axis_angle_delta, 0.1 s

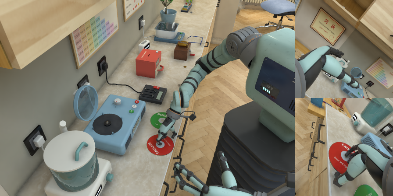R 338 -238 3, -2 16 -99, 99 11 0, 37, tips 13 5 95, 13 73 96, 5 37 63. L 489 118 403, -16 -98 -6, -99 16 0, 81, tips 13 10 103, 18 -89 104, 3 -89 105. Camera 711 322 812, -34 -69 -64, -89 45 -1

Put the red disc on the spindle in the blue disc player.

right position: 0.0 0.1 -0.7; rotation: -0.54 0.00 -0.84 0.1; gripper: 3.3; thumb: 0.0 0.3 -0.3; index: 0.0 -0.4 -0.4; middle: 0.0 0.0 0.0
left position: 0.0 0.0 0.0
